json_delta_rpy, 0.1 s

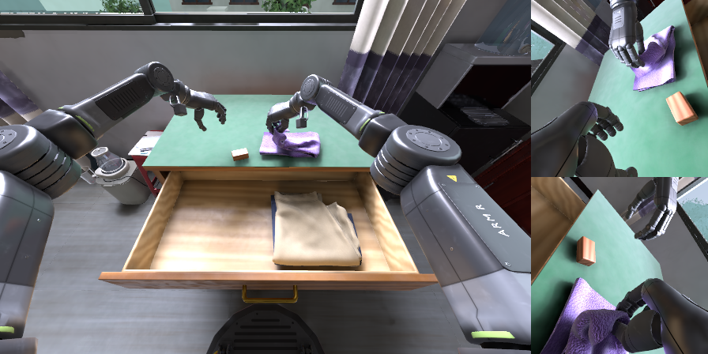R 746 -45 224, 27 -3 -96, 29 96 5, 1, tips 17 44 122, 19 61 126, 5 58 125, -13 52 122, -27 55 109. L 736 192 266, 22 2 -98, -54 84 -10, 54, tips 15 -12 124, 21 -82 125, 4 -82 125, -13 -82 121, -27 -84 109. Base. Head 0 39. Camera 171 1 632, 65 0 -76, 0 -100 0

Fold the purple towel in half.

{"right": {"position": {"x": -0.4, "y": 5.0, "z": -2.4}, "rotation": {"roll": -0.7, "pitch": 0.3, "yaw": 0.0}, "grip": 0.00}, "left": {"position": {"x": -0.1, "y": -0.5, "z": 0.1}, "grip": 0.56}}
